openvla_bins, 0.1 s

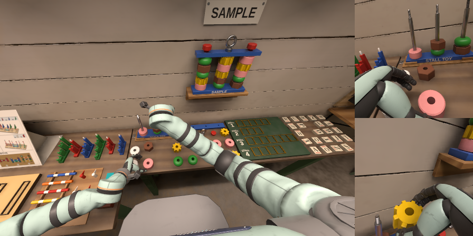R -70 -17 581, -42 27 86, 67 -55 50, 47, tips 13 10 105, 18 71 106, 4 68 106. L -173 225 581, 50 34 80, 51 63 -58, 61, tips 13 -2 105, 18 -76 105, 3 -76 106. Base. Head -6 46. Camera 634, 0 -67 -74

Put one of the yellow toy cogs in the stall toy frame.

116 123 132 128 128 130 101 128 128 128 128 128 128 128 128 128 128 128 128 128 128 128 194 128 128 128 128 128 128 128 128 128 128 128 128 128 128
